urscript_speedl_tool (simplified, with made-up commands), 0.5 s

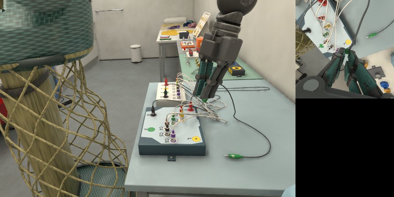R 140 226 496, -27 96 -6, 58 12 -81, 11. Base. Camera 424, -3 43 90, 100 7 0

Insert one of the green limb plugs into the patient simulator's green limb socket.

speedl(in_tool([-0.064, -0.079, 0.041, -0.11, 0.51, -0.46]), a=5)
rq_move(255)
set_base([0.000, 0.000, 0.000])
